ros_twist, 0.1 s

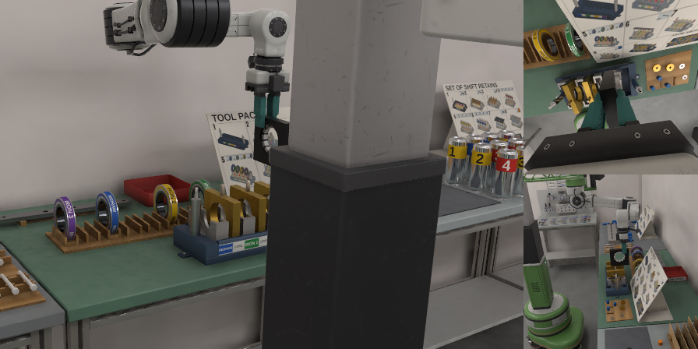R 623 -382 272, 0 0 -100, -1 -100 0, 24. Base. Camera -713 606 584, 78 -57 -26, -58 -81 5

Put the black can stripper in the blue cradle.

twist: {linear: {x: -0.081, y: -0.140, z: -0.071}, angular: {x: 0.02, y: -0.01, z: 0.05}}
gripper: {position: 0.000}
cmd_vel: {linear: {x: 0.000, y: 0.000}, angular: {z: 0.00}}
